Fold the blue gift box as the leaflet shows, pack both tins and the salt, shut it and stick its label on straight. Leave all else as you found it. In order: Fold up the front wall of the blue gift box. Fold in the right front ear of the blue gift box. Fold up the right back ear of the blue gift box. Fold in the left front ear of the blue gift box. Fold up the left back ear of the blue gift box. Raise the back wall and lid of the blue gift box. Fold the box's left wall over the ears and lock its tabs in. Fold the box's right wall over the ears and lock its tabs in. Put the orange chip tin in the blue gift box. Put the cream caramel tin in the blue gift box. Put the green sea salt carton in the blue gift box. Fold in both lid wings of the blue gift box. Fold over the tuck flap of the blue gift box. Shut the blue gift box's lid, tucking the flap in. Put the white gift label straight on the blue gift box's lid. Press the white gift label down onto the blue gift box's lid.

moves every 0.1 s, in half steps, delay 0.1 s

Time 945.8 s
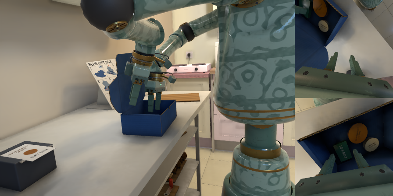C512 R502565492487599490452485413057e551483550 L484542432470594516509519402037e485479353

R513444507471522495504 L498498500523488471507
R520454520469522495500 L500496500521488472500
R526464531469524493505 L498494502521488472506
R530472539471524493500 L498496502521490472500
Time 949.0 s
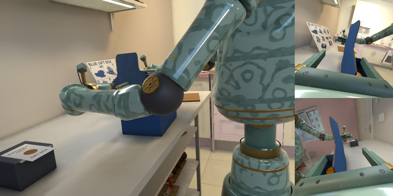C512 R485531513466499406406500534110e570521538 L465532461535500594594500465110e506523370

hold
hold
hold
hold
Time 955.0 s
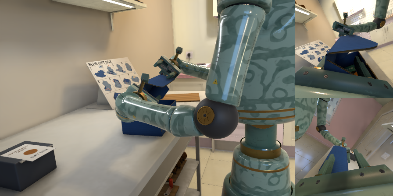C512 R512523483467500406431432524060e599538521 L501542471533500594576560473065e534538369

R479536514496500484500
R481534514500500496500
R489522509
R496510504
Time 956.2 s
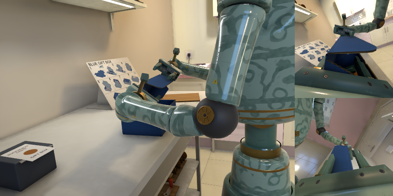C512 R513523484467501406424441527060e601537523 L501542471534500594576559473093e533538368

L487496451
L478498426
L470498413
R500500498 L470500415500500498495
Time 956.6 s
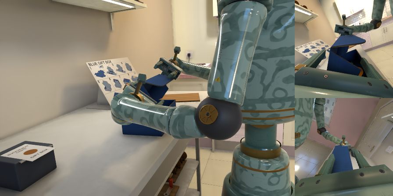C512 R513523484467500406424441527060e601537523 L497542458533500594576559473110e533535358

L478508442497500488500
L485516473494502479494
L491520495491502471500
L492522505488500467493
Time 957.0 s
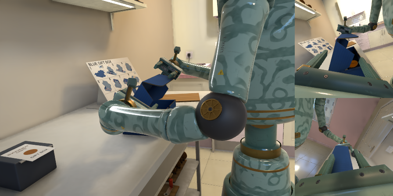C512 R513523484467500406423441527060e601538523 L492544448534500594582549471099e530532354

L495524507488500467500
L495524507488500467494e493502511
L495524507488500467500
L497526506488500467494
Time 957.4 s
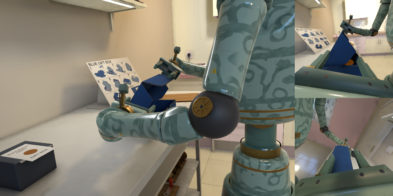C512 R513523484467500406424441527060e601538523 L491549449533500594592524468086e528532356

L494526505489500469500
L494526505491500473500
L499534506494500485500
L501538506
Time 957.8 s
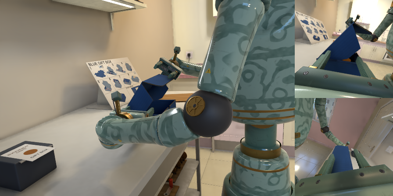C512 R513523484467500406424441527060e601538523 L490556450533499594594501467080e526532358

L502528502
hold
L504528500
hold
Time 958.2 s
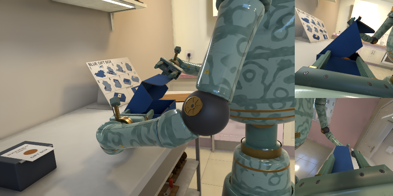C512 R514523484467500406424441527060e601537523 L490556451533496594594499467080e525533360

hold
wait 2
R494500503
hold
L504528500
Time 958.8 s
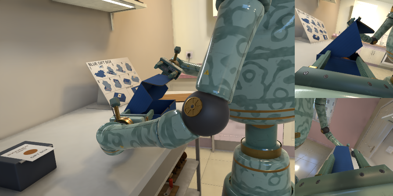C512 R513523484467500406424441527060e601537523 L490556451533495594594499467080e525533360

hold
hold
R491516509500500500505
R485530514
R485538512
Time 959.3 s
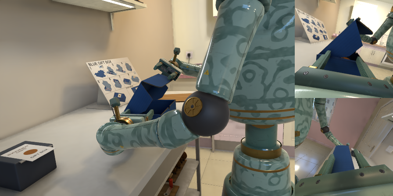C512 R512526485467500406424441527065e600537523 L490556451533495594594499467080e525533360

R489540507500500500488e493504487
R490540505e493506487
R492540505e495504490
R496542502e499504490
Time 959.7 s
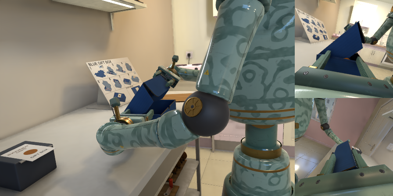C512 R511534486467500406424441527053e599538521 L490556451533495594594499467080e525533360

R502544502e503504490
R506544499e507504489
R506544499502500498505e507504489
R506544499
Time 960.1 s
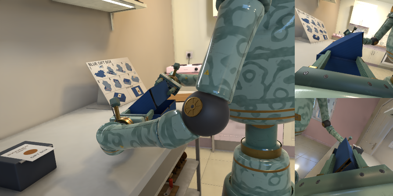C512 R512543485467500406424441527059e600539518 L490556451533495594594499467080e525533360

R508542497502502498515
R515534494508506497500
R521524492514510496511
R525528489521512492500
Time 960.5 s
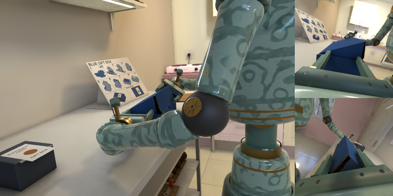C512 R516550484463505407424441527086e605540515 L490556451533495594594499467080e525533360

R521530492523516489500 L504526498
R517544492525516487500e545504467 L502510496
R513554493525514485500 L499494488491500509475
R510554495516510484500 L477484458e499488474
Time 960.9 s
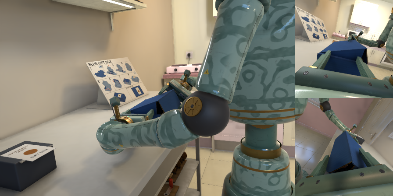C512 R519555483452517414427437528092e613541510 L490556451534498594594498466080e525533359

R506552497 L454478429499500506462e493486477
R504542500 L444480416e490488483
R502528502501502472500 L447482419e489492491
R503496508506506467500 L466490451e494496499
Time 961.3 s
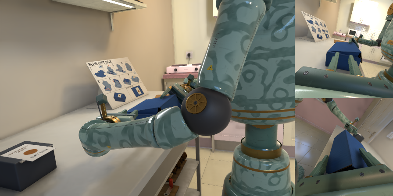C512 R519559482449519416432431526094e615542505 L480552433533500594594500467030e524530354

R500468518512512464500 L488496485
R496458537517516468500
R487460550517516472500
R490476535510512479500e490492535
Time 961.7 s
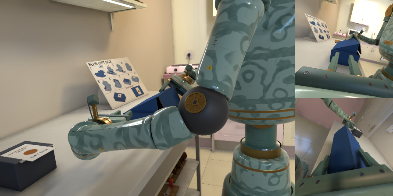C512 R518551487445532423427437526086e618541509 L478551431533500594594500467030e523530354

R495492513
hold
hold
hold
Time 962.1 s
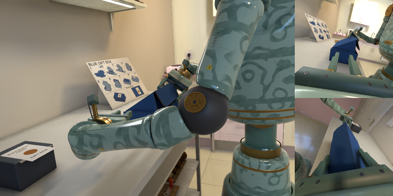C512 R517549490444537426424441527086e617540513 L478551431534500594594500466030e523529354

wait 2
L518504536500502500518
L536508574500504500536
L542508590500504500500
L542508588500504500514
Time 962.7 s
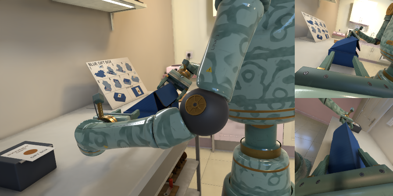C512 R517549490444537426424441527086e617540513 L482552439535500594594500465066e525532358

L539510580500504500500
L534516569e515518547
L521528544e510514539
R504502500500498498524 L508536519e503508526
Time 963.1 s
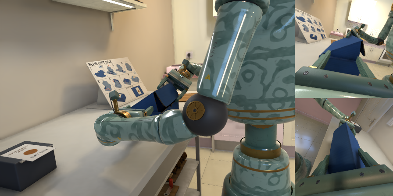C512 R517549490444537426424441527086e617540513 L491554457538500593593501462080e528536368

R513498494488496501500 L502526504498500500500e499504512
R525492489477490507500
R523478491473486509500
R519464494475482509500
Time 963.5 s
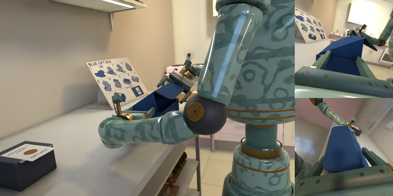C512 R520548489446529421425441530110e619539513 L492556459538496593593499462080e528537371

R514454496477482509500
R510446497477482509500e487496526
R504430500477482509500e477496527
R492420505481484506485e469494534
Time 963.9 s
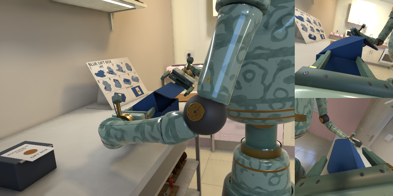C512 R524536487457508410425441530110e617538520 L492556459538496593593499462080e528537371

R471422513489490505500e454492537
R456434519e447492534
R467462514498500500500
R487488507
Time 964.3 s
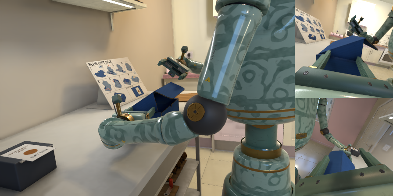C512 R519521490463501407425441530095e608536527 L492556459538496593593499462080e528537371

hold
hold
hold
R500520500494500487495
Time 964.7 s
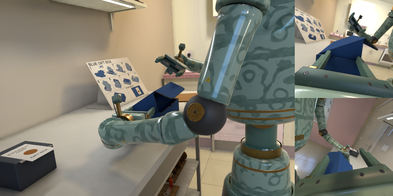C512 R518520490462501407425441530095e607536527 L492556459538496593593499462080e528537371

R504540502489500473490
R504546502486500467500
R504546502489502469493
R506546501489502471500e513500494
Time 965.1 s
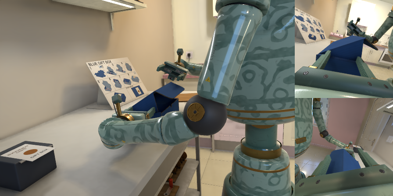C512 R519528490462500407415459534078e610536527 L492556459538496593593499462080e528537371

R506544501489500477500e509502491
R506540499497500490500e507504489
R506538497502500504500
R502528500508500517500
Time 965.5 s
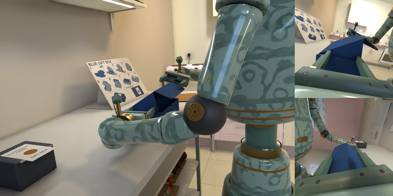C512 R521537490462500407411471536078e612536526 L492556459538496593593499462080e528537371

R494516505511500527500
R490510505513500531500
R487508506513500531492
R481510508511500523500
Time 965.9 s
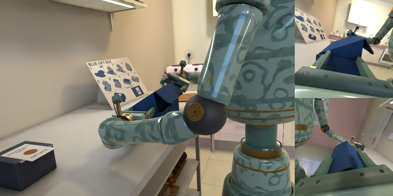C512 R520541490462500408421448532072e611538522 L492556459538496593593499462080e528537371

R475512511506500515500
R483508508503500510500
R490504505502500504500e491502493
R496502502
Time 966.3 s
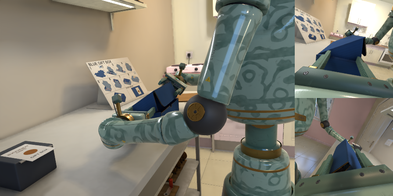C512 R517542491462500407425441531070e607538522 L492556459538496593593499462080e528537371

hold
hold
hold
R489508507500500500495
R481514512500500500482
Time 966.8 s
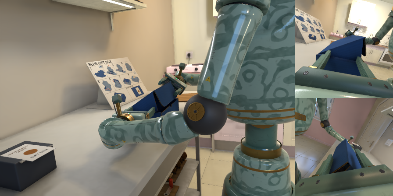C512 R517542491462500407425441530068e606538521 L492556459537496593593499462080e528537371

R489520509
R504526502
R514528496
R514524496500500498497
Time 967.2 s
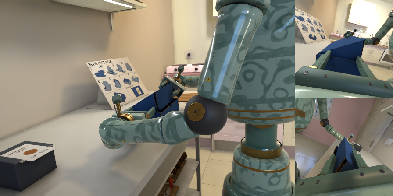C512 R517547492462500407425441530053e606539520 L492556459537496593593499463080e528537371

R508514499
hold
hold
R498502502
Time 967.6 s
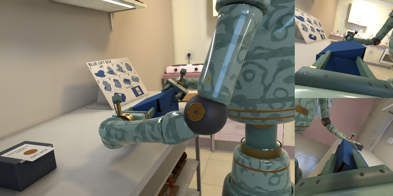C512 R519549491462500407425442531050e607539520 L492556459537496593593499463080e528537371

hold
hold
R504506500
R510512497502500500513
R511514495504502500500
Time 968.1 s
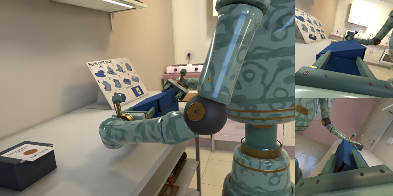C512 R519550491462500407425442531050e608539519 L492556459537496593593499463080e528537371

R510512495506504497515
R508514495510506495500
R506516495513510494511e526504479
R506522495517514492500e531506470
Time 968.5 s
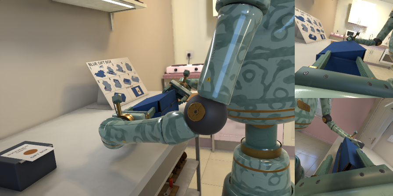C512 R522553490459507409425442530085e613539516 L492556459537496593593499463080e528537371

R504524498521516492500
R502530498521516492500
R498534500517514492500
R496534502510508495500
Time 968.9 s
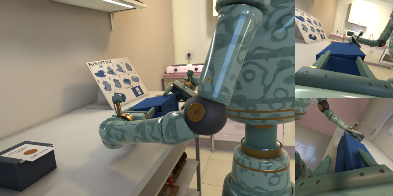C512 R523558489449522417425441530085e619540510 L492556459537496593593499463080e528537371

R496528502
R498518500
R498502502502500500500
R495474507506504495500
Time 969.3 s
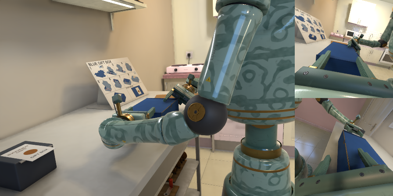C512 R523563489447525419425441530085e619540509 L492556459537496593593499463080e528537371

R489442513509508493500e509494513
R483436526515512492500
R478448537519514494500
R483468528512510497500
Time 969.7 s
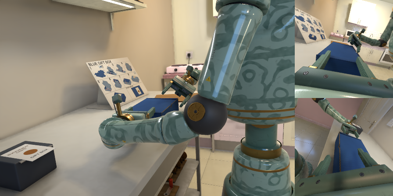C512 R521552493443535425425442530085e620539514 L492556459537496593593499463080e528537371

hold
hold
R498502500500500500500
hold
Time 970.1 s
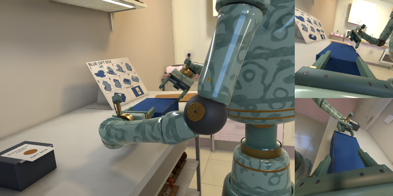C512 R519549495441538428425441530085e620538515 L492556459537496593593499463080e528537371

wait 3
R498502500
hold
R498502502
hold
hold
R496482496511494505500 L502506496
R493464493523488512490 L499490488491500507496
R485464488528486513500e472500517 L484486464492494517500
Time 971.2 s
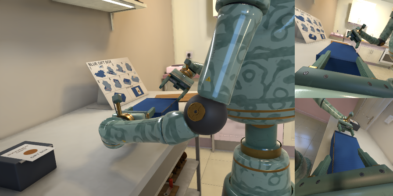C512 R519547495443541429426438524083e619538518 L492556459537498593593499463080e528536369

R477474478526484513485 L471490437493488529495
R467486473526484515500 L463498424494486533500
R461494472528486515485 L461500424496486533496
R459498472528486513500 L462502426496484533500e522492459
